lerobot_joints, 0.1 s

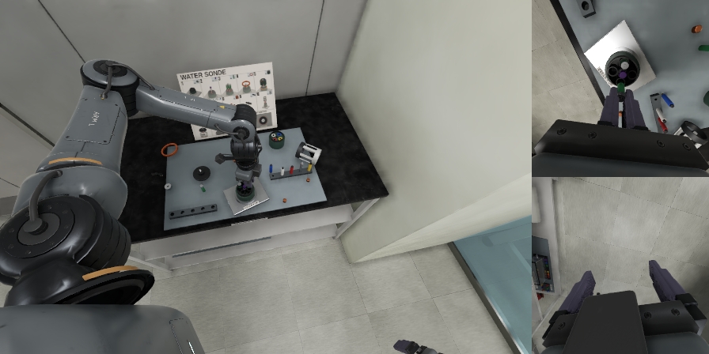R joints 4 1 7 96 1 -100 -8, 455 -301 837, 0 0 -100, 0 -100 0, 94. L joints 82 73 -107 110 -68 -10 72, 376 410 924, 0 0 -100, 80 60 0, 12. Torso joints 505. Base. Head 55 59. Camera 199 55 1622, 29 42 -86, 82 -58 0
{"right_j1.pos": 4.4, "right_j2.pos": 0.7, "right_j3.pos": 7.2, "right_j4.pos": 95.9, "right_j5.pos": 0.7, "right_j6.pos": -100.3, "right_j7.pos": -7.9, "right_grip.pos": 100, "left_j1.pos": 81.9, "left_j2.pos": 73.4, "left_j3.pos": -106.6, "left_j4.pos": 110.0, "left_j5.pos": -67.8, "left_j6.pos": -10.3, "left_j7.pos": 71.7, "left_grip.pos": 13, "t1.pos": 504.9, "forward.pos": 0.0, "left.pos": 0.0, "turn_left.pos": 0.0, "pan.pos": 54.7, "tilt.pos": 59.4}

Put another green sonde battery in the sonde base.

{"right_j1.pos": 4.4, "right_j2.pos": 0.7, "right_j3.pos": 7.2, "right_j4.pos": 95.8, "right_j5.pos": 0.7, "right_j6.pos": -100.3, "right_j7.pos": -8.0, "right_grip.pos": 100, "left_j1.pos": 81.5, "left_j2.pos": 73.2, "left_j3.pos": -106.6, "left_j4.pos": 109.6, "left_j5.pos": -67.1, "left_j6.pos": -10.5, "left_j7.pos": 71.3, "left_grip.pos": 0, "t1.pos": 504.9, "forward.pos": 0.0, "left.pos": 0.0, "turn_left.pos": 0.0, "pan.pos": 54.6, "tilt.pos": 59.4}
